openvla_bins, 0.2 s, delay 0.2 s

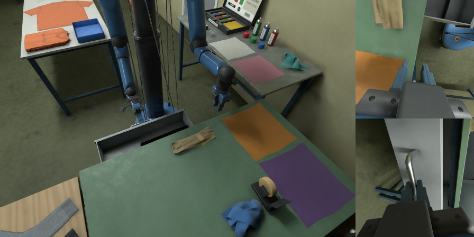R -230 30 1191, 37 92 -13, 23 -22 -95, 12. L 219 -64 1016, -1 62 78, -42 -71 56, 30. Base. Camera 1007, 2 -63 -78

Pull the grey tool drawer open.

128 128 128 128 128 128 0 128 128 128 128 128 128 80 117 128 128
